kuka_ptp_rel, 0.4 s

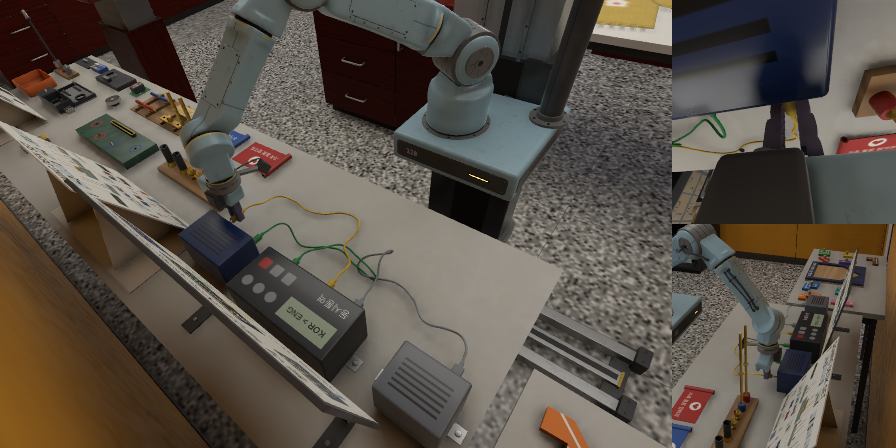R joints 31 53 14 86 -29 50 -26, 604 -231 811, 0 0 -100, 2 -100 0, 12. Torso joints 487. Base. Camera 868 369 1402, -46 -50 -74, -65 76 -11

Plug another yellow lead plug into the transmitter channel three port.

PTP_REL {A1 -1.25, A2 2.33, A3 -0.16, A4 -5.36, A5 -0.51, A6 3.54, A7 -1.26}
GRIP(0.0)
